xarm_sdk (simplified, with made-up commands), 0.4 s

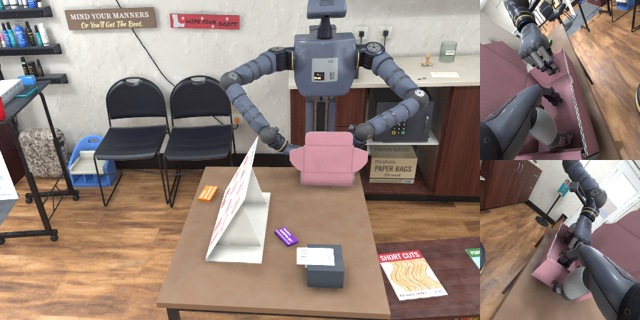R 512 -109 837, 2 24 -97, 4 97 24, 21, tips 15 30 124, 23 65 125, 6 65 124, -10 44 57, -22 41 52. L 524 33 817, 0 0 -100, -22 98 0, 61, tips 14 -10 124, 23 -86 125, 6 -86 124, -10 -40 64, -22 -40 59. Base. Camera 2164 -158 1828, -86 -12 -49, -10 99 -6
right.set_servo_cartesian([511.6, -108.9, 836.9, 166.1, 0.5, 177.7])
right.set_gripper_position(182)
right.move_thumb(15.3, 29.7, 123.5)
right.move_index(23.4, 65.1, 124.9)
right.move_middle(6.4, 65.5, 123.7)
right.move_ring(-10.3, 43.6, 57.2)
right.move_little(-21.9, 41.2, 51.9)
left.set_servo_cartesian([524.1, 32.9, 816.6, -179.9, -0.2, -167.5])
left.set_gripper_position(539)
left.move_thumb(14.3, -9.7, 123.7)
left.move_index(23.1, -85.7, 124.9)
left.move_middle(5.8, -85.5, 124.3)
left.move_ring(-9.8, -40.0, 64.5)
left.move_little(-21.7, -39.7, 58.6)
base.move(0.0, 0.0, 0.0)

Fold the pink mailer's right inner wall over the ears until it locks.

right.set_servo_cartesian([512.2, -113.5, 837.5, 166.8, -0.5, 177.8])
right.set_gripper_position(9)
right.move_thumb(17.3, 55.1, 114.8)
right.move_index(22.3, 53.8, 122.1)
right.move_middle(5.4, 56.0, 120.9)
right.move_ring(-10.1, 41.6, 58.0)
right.move_little(-21.7, 41.0, 53.2)
left.set_servo_cartesian([522.9, 36.1, 803.2, -180.4, -0.7, -167.6])
left.set_gripper_position(564)
left.move_thumb(15.0, -7.4, 124.0)
left.move_index(23.3, -86.2, 125.1)
left.move_middle(5.9, -86.3, 125.2)
left.move_ring(-9.9, -39.9, 64.4)
left.move_little(-21.5, -39.7, 58.8)
